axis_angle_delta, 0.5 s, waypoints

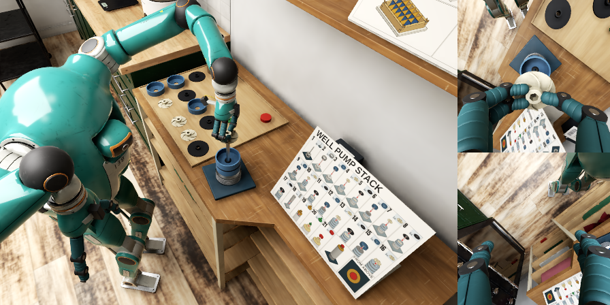R 254 -360 1135, 0 -1 -100, 0 100 -1, 126, tips 0 -75 146, 12 74 147, -12 74 147. L 480 69 1033, 3 -4 -100, 38 92 -2, 16, tips 0 19 129, 12 -15 130, -12 -14 131. Base. Camera 558 -613 1730, -7 66 -75, 99 10 -1

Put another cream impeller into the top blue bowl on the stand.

right position: 0.0 0.0 0.0
left position: 0.1 0.0 -4.9; rotation: -0.36 -0.93 0.00 11.6; gripper: 0.1; thumb: 0.0 -0.2 -0.2; index: 0.0 0.3 -0.2; middle: 0.0 0.3 -0.2
base: 0.0 0.0 0.0
